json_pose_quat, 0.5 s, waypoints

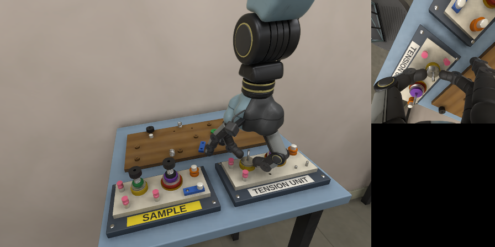R 487 -158 48, 3 0 -100, 100 0 3, 25, tips 0 -25 158, 30 95 176, 0 23 160, -30 95 176. Base. Camera 307 201 382, 64 -59 -50, -71 -70 -8
{"arm": {"position": [0.487, -0.158, 0.048], "rotation": [0.011, 0.706, 0.708, 0.011], "gripper": 0.025, "thumb": [0.000, -0.025, 0.158], "index": [0.030, 0.095, 0.176], "middle": [0.000, 0.023, 0.160], "ring": [-0.030, 0.095, 0.176]}, "base": [0.000, 0.000, 0.000]}

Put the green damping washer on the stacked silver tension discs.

{"arm": {"position": [0.492, -0.160, 0.074], "rotation": [0.011, 0.701, 0.713, 0.011], "gripper": 0.026, "thumb": [0.000, -0.025, 0.157], "index": [0.030, 0.124, 0.158], "middle": [0.000, 0.023, 0.159], "ring": [-0.030, 0.124, 0.158]}}
